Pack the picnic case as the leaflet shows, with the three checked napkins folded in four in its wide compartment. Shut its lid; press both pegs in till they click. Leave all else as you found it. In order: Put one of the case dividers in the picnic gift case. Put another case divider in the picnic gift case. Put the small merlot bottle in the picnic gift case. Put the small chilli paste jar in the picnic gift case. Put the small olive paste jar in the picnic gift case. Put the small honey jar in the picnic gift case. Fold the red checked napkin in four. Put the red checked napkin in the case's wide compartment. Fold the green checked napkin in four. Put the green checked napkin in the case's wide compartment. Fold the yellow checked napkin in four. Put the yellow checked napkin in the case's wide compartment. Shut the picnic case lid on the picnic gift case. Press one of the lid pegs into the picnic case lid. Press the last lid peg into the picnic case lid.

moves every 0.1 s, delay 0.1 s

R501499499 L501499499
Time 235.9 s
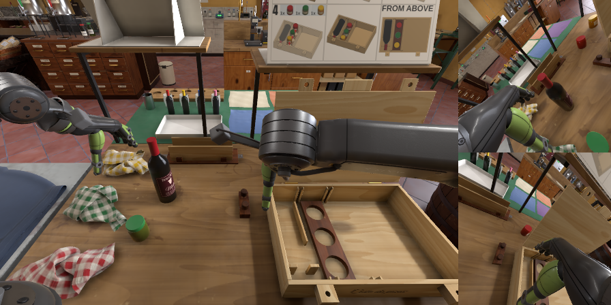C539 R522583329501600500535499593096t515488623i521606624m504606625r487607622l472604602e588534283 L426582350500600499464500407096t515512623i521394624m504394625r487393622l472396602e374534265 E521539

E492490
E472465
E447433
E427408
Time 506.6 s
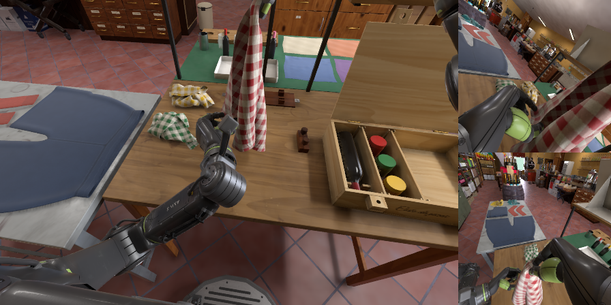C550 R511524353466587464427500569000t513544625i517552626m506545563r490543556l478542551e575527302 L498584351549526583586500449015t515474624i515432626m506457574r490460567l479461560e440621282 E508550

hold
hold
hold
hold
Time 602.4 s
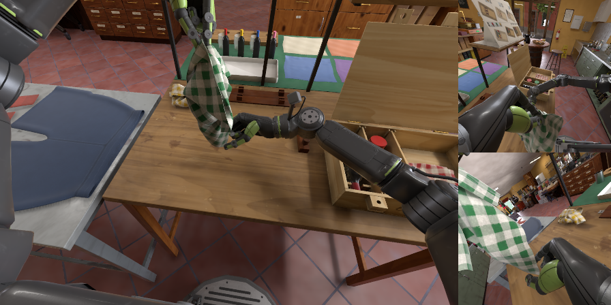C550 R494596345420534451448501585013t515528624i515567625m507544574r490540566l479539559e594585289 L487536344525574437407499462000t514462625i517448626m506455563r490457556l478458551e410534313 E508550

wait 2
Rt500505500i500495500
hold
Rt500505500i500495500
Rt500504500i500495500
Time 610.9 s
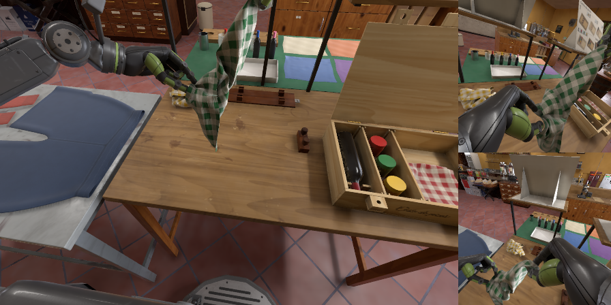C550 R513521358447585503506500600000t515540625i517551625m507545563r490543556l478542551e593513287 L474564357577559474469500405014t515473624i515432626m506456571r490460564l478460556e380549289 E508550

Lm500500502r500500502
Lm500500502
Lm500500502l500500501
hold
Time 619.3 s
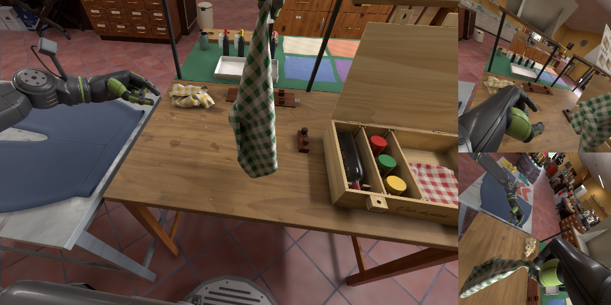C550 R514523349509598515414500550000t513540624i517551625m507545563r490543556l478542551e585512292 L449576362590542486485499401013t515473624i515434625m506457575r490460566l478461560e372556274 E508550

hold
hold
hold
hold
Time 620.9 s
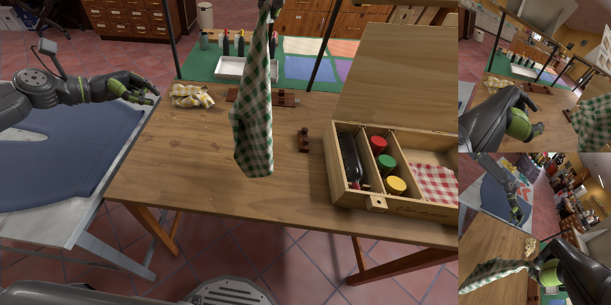C550 R514523349509598515414500550000t514540624i517551625m507545563r490543556l478542551e585512292 L449576362590542486485499401013t515473624i515434625m506457575r490460566l478461560e372556274 E508550

hold
hold
hold
hold
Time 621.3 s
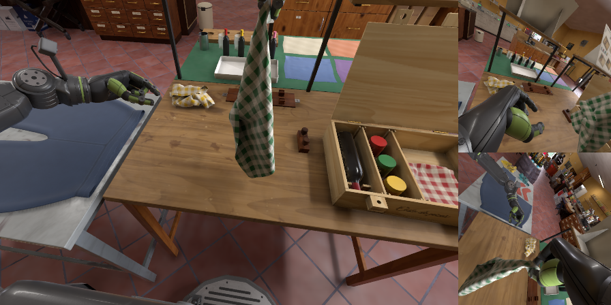C550 R514523349509598515414500550000t514540624i517551625m507545563r490543556l478542551e585512292 L449576362590542486485499401013t515473624i515434625m506457575r490460566l478461560e372556274 E508550

hold
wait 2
R501499498501498500500
R501499498502495500500
R502499498504493500500
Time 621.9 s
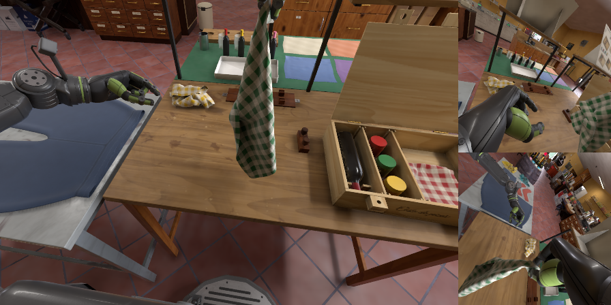C550 R514523349508598517413499548000t513540624i517551625m507545563r490543556l478542551e585512292 L449576362590542486485499401013t515473624i515434625m506457575r490460566l478461560e372556274 E508550

R502499497504491500500
R502499497505489500500
R501499498506489500500
R501500498506489500500
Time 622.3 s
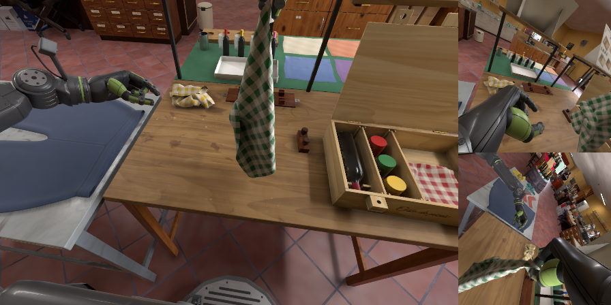C550 R514523348506597525406497535000t513540624i517550625m507545563r490543556l478542551e587515292 L449576362590542486485499401013t515473624i515434625m506457575r490460566l478461560e372556274 E508550

R501499497505488500500
R502499497505488500500
R502499498506488500500
R502500498506488499500
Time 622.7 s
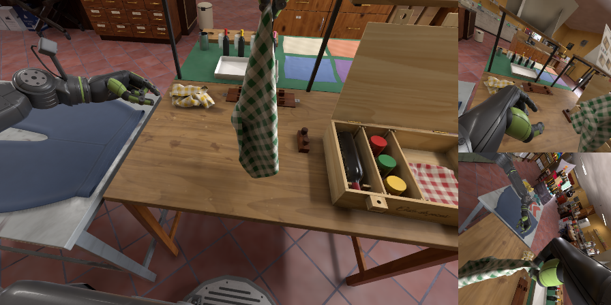C550 R514523348501594533402495518000t513540624i517550625m507545563r490543556l478542551e589518293 L448576362590542486485499401013t515473624i515434625m506457575r490460566l478461560e372556274 E508550

R502500498506488499500
R502500498505488500500
R502499498505489500500e503504500
R502499498506489500500
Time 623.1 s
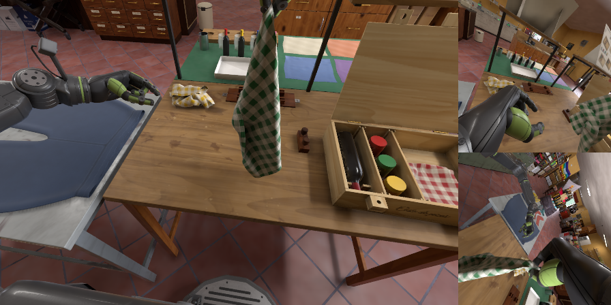C550 R514523348495591541400495499000t513540624i517550625m507545563r490543556l478542551e590521294 L448576362590542486485499401013t515473624i515434625m506457575r490460566l478461560e372556274 E508550

R501499497506488500500
R501500498506488500500
R502499498505488500500
R502500498505488499500
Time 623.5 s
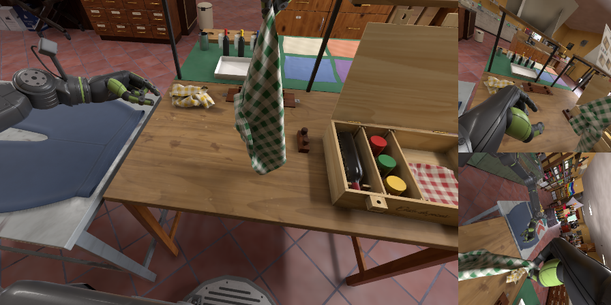C550 R514523348487587548402496481000t513540624i517550625m507545563r490543556l478542551e591524295 L448576362590542486485499401013t515473624i515434625m506457575r490460566l478461560e372556274 E508550

R502499498506489500500
R502499498505490500500
R502500498504491500500
R501500498503493500500
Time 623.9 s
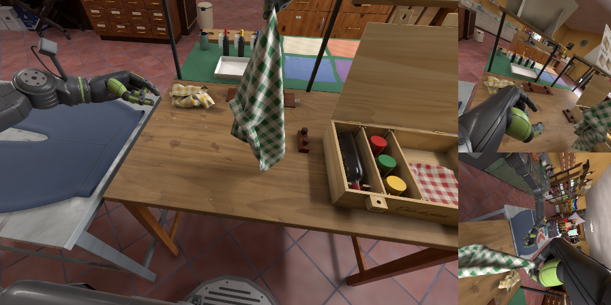C550 R514523348479583551406498465000t513540624i517550625m507545563r490543556l478542551e591527296 L448576362590542486485499401013t515473624i515434625m506457575r490460566l478461560e372556274 E508550

R501499499502495500500
hold
R501499498
hold
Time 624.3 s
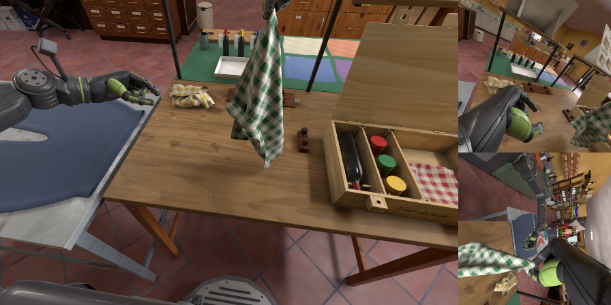C550 R514523348476582552409499459000t513540624i517550625m507545563r490543556l478542551e590528296 L448576362590542486485499401013t515473624i515434625m506457575r490460566l478461560e372556274 E508550

hold
hold
hold
hold
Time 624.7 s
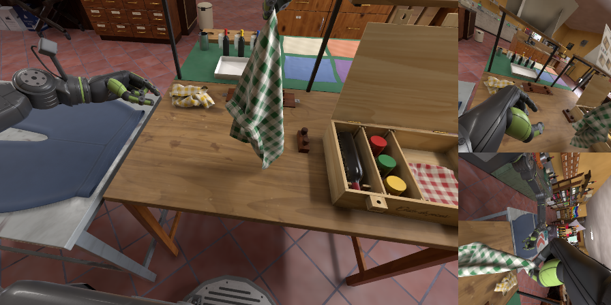C550 R514523348476582552409499459000t513540624i517550625m507545563r490543556l478542551e591528296 L448576362590542486485499401013t515473624i515434625m506457575r490460566l478461560e372556274 E508550

hold
hold
hold
hold
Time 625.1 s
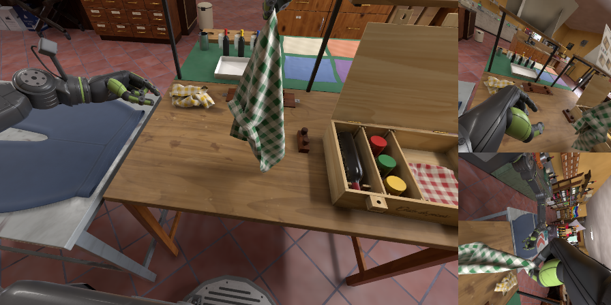C550 R514523348476582552409499459000t513540624i517550625m507545563r490543556l478542551e591528296 L448576362590542486485499401013t515473624i515434625m506457575r490460566l478461560e372556274 E508550

hold
hold
hold
hold
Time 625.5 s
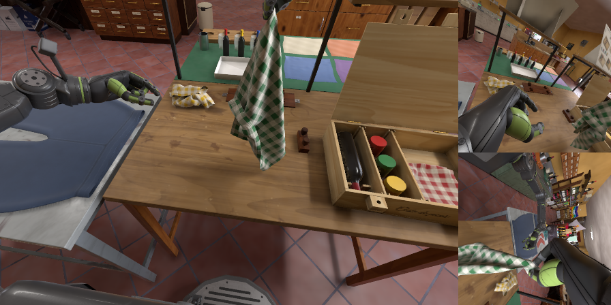C550 R514523348476582552409499459000t513540624i517550625m507545563r490543556l478542551e591528296 L448576362590542486485499401013t515473624i515434625m506457575r490460566l478461560e372556274 E508550

hold
hold
hold
hold
